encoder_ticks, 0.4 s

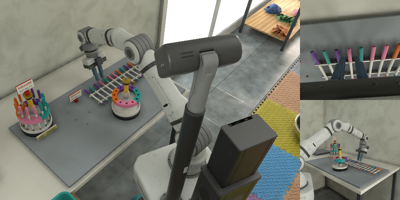R joints -19 48 66 -2 84 -4, 636 190 62, -28 -13 -95, 40 -92 0, 22. Torso joints 341. Base. Camera -465 499 1033, 62 -35 -70, -43 -90 6
1833,2595,2800,2029,3003,1998,22,341,0,0,2048

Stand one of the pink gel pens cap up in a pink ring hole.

1833,2612,2818,2029,2968,1999,22,341,0,0,2048
